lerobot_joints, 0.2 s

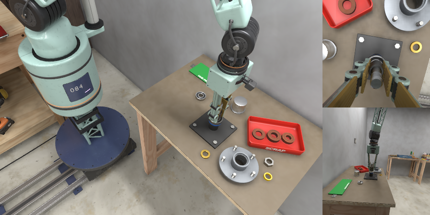R joints -26 41 112 0 27 23, 675 314 98, 0 0 -100, 6 -100 0, 29. Torso joints 143. Base. Camera 947 -194 805, -48 40 -78, 65 76 0
{"j1.pos": -25.9, "j2.pos": 40.9, "j3.pos": 111.6, "j4.pos": 0.1, "j5.pos": 27.4, "j6.pos": 22.7, "grip.pos": 16, "t1.pos": 143.1, "forward.pos": 0.0, "left.pos": 0.0, "turn_left.pos": 0.0}

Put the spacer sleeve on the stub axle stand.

{"j1.pos": -25.9, "j2.pos": 41.8, "j3.pos": 111.6, "j4.pos": 0.0, "j5.pos": 26.7, "j6.pos": 22.8, "grip.pos": 0, "t1.pos": 142.9, "forward.pos": 0.0, "left.pos": -0.2, "turn_left.pos": 0.0}
